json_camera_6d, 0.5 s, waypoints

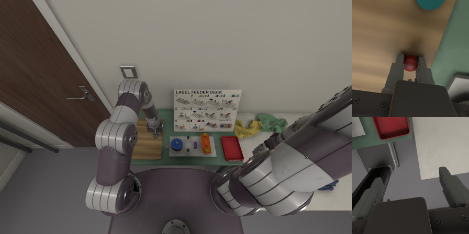R 406 163 587, 1 57 82, 100 0 0, 94. L -132 115 912, 0 57 82, 100 0 0, 23. Base. Head 0 55. Camera 1686, 0 -57 -82
{"right": {"position": [0.406, 0.163, 0.587], "rotation": [-0.001, -0.821, 0.571, 1.000, -0.003, -0.004], "gripper": 0.094}, "left": {"position": [-0.132, 0.115, 0.912], "rotation": [0.001, -0.823, 0.569, 1.000, -0.001, -0.003], "gripper": 0.023}, "base": [0.000, 0.000, 0.000], "head": [0.000, 0.961]}

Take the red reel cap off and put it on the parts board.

{"right": {"position": [0.406, 0.163, 0.588], "rotation": [-0.001, -0.821, 0.571, 1.000, -0.004, -0.004], "gripper": 0.094}, "left": {"position": [-0.131, 0.115, 0.912], "rotation": [0.000, -0.823, 0.569, 1.000, -0.002, -0.002], "gripper": 0.038}, "base": [0.000, 0.000, 0.000], "head": [0.002, 0.960]}
